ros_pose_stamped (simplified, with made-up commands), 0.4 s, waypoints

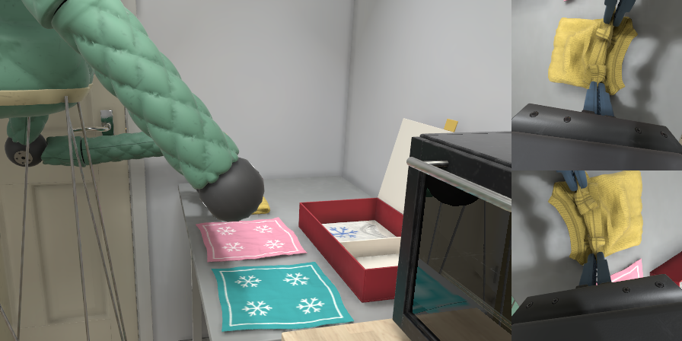R 533 211 35, 50 13 -85, 86 -9 50, 4. L 544 329 36, 44 -37 -82, -86 8 -50, 2. Base. Camera 199 -1071 506, 30 92 -26, 95 -31 1
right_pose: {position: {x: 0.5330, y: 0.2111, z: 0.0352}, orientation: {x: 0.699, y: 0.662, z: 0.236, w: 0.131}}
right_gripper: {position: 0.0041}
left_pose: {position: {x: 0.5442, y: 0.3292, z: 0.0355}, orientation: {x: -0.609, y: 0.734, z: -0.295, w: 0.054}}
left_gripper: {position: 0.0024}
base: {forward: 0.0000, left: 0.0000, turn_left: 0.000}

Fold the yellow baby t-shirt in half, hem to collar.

right_pose: {position: {x: 0.5256, y: 0.2114, z: 0.0358}, orientation: {x: 0.700, y: 0.663, z: 0.234, w: 0.130}}
right_gripper: {position: 0.0044}
left_pose: {position: {x: 0.5362, y: 0.3296, z: 0.0367}, orientation: {x: -0.610, y: 0.734, z: -0.294, w: 0.052}}
left_gripper: {position: 0.0031}
base: {forward: 0.0000, left: -0.0002, turn_left: 0.000}
